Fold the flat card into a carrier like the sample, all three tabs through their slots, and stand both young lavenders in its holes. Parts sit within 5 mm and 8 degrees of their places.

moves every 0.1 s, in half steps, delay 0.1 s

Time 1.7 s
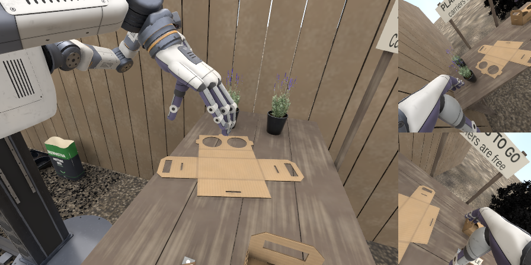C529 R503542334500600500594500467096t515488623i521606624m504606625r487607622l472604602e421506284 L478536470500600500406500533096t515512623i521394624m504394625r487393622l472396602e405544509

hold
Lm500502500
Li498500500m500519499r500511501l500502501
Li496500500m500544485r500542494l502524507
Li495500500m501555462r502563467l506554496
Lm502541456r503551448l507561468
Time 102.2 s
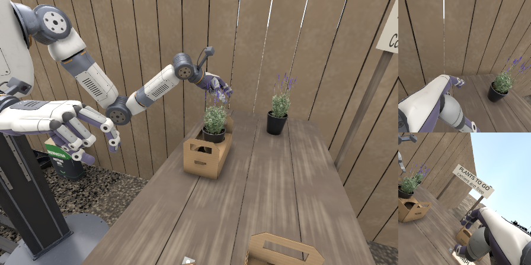C529 R458552321554584502584446503046t515517624i524578625m506577625r490540566l478539560e355534257 L536566441567570478469500405096t515512623i524394624m507393626r490460566l479461559e424580434

L610518533500520500500e562454527
L608516532500518500500e564448523
L600514531500516500500e561446520
L588512527500514500500
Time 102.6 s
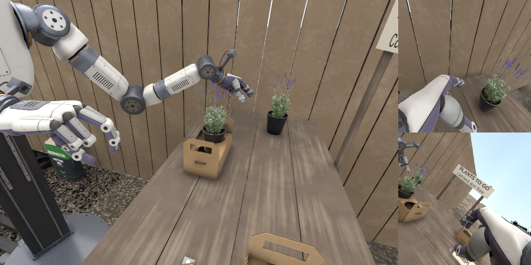C529 R458553321554584502584446503046t515517624i524578625m506577625r490540566l478539560e355534257 L558569448563570468455500411096t515512623i524394624m507393626r490460566l479461559e438571440

L562510518500510500500
L535508510500506500500
L514504503
L504502500
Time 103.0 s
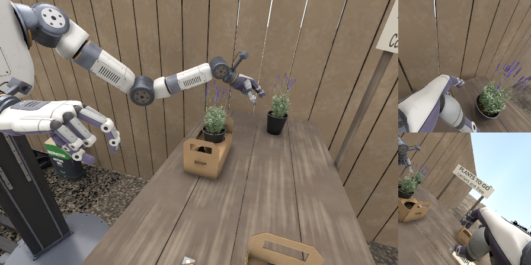C529 R458553321554584502584446503046t515517624i524578625m506577625r490540566l478539560e355534257 L569571452561570464449500414096t515512623i524394624m507393626r490460566l479461559e447562442

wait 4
L501502498
hold
hold
hold
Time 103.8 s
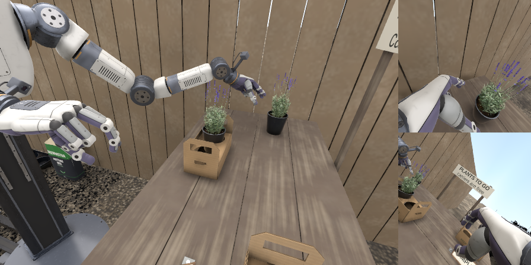C529 R458553321554584502584446503046t515517624i524578625m506577625r490540566l478539560e355534257 L569571451561570464449500414096t515512623i524394624m507393626r490460566l479461559e447562442

L523520485
L547538469
L559548461
L560546463
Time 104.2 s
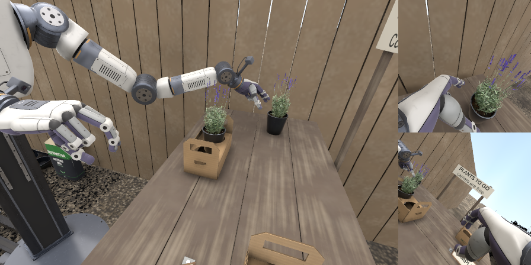C529 R458552321554584502584446503046t515517624i524578625m506577625r490540566l478539560e355534257 L575576447561570464449500414096t515512623i524394624m507393626r490460566l479461559e451559439

L553540469
L545534475
L533526483
L522518487
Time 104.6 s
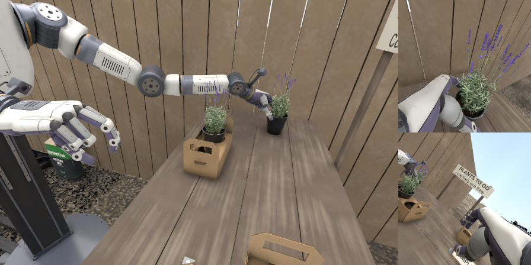C529 R458553321554584502584446503046t515517624i524578625m506577625r490540566l478539560e355534257 L586584441561570464449500414096t515512623i524394624m507393626r490460566l479461559e460549431

L511510494
hold
hold
hold
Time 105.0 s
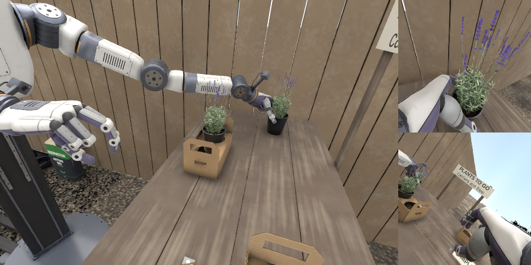C529 R458553321554584502584446504046t515517624i524578625m506577625r490540566l478539560e355534257 L588586440561570464449500414096t515512623i524394624m507393626r490460566l479461559e464542429

hold
Lt500491501i500505501m500505499
hold
Lt500492501i500506501m500504500
Lt500494500i500505500m500506500
Lt500494500i500505500
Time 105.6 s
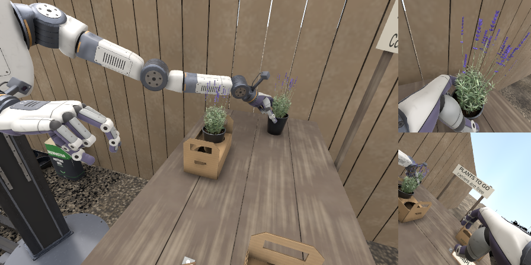C529 R458553321554584502584446503046t515517624i524578625m506577625r490540566l478539560e355534257 L588586440561570464449500414090t515503624i524400625m506398625r490460566l479461559e464542429

Lt500495500i500504500m500505500
Lt500494500i500499500m500505500
Lt500498500i500499500m500505500
Lm500505500
